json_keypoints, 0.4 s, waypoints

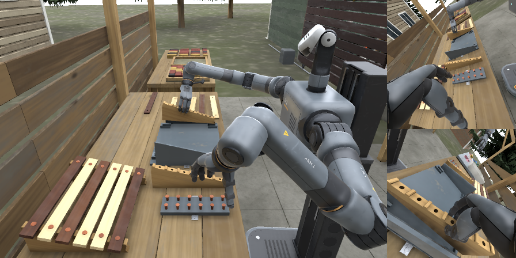R 580 -421 112, 21 1 -98, -5 100 0, 17, tips 17 32 122, 25 65 124, 6 65 124, -14 64 121. L 420 419 264, -1 0 -100, -50 87 0, 96, tips 17 13 122, 29 -106 123, 6 -107 125, -18 -107 121. Base. Camera 444 929 702, 6 -88 -47, -100 -6 -1
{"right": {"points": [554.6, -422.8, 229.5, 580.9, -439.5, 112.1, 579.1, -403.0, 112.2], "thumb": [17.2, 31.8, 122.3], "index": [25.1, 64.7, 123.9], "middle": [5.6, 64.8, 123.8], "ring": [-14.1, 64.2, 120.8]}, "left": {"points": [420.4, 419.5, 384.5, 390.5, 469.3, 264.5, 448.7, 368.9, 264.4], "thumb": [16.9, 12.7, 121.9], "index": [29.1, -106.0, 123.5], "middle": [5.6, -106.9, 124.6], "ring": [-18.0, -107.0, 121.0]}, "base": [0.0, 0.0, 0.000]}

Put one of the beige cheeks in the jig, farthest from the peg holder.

{"right": {"points": [554.3, -421.8, 228.0, 580.5, -431.5, 110.8, 579.5, -409.6, 110.8], "thumb": [19.1, 52.5, 114.4], "index": [24.2, 51.8, 119.8], "middle": [5.6, 58.9, 121.7], "ring": [-14.2, 60.3, 119.5]}, "left": {"points": [419.8, 420.2, 384.4, 389.9, 469.9, 264.4, 448.1, 369.5, 264.4]}}
